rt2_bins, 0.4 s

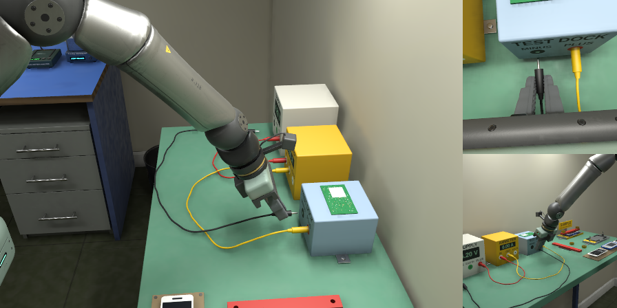R 654 215 50, 47 0 -88, 0 -100 0, 10. Base. Camera 517 -471 624, 5 84 -53, 100 -7 -1

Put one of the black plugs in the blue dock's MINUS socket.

0 134 128 128 128 128 128 255 128 128 128
